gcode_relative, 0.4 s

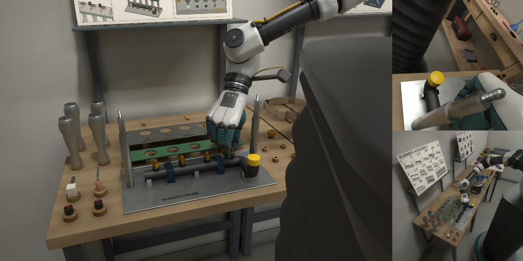R 230 -415 55, 0 0 -100, 27 96 0, 12, tips 15 28 124, 15 66 125, 6 43 72, -10 40 65, -21 38 59. Base. Camera 179 170 393, 20 -88 -44, -98 -22 -2

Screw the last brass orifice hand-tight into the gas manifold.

G91 G1 X-0.6 Y0.7 Z-0.2 A-0.2 B-0.4 C32.5 S11.6
M100 (middle) -0.1 -0.2 1.2
